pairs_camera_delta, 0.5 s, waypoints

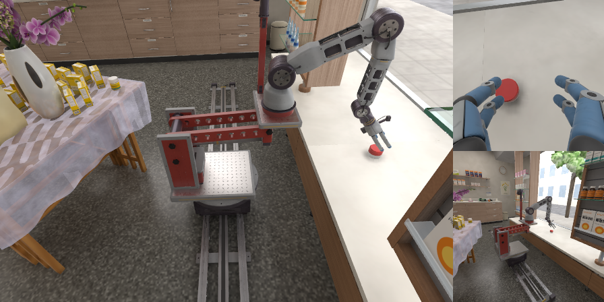R 824 -53 1332, 67 62 41, -15 65 -74, 88, tips 18 -52 147, 18 52 147, -18 52 147, -18 -52 147. Base. Camera 1035, -4 -75 -66

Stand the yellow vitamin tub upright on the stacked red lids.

position x=-87 y=+22 z=-129 rotation rx=+1.2 ry=+10.2 rz=+10.2 grip=-14 thumb thumb_x=+0 thumb_y=+7 thumb_z=+0 index index_x=+0 index_y=-8 index_z=+0 middle middle_x=+0 middle_y=-9 middle_z=+0 ring ring_x=+0 ring_y=+10 ring_z=+0
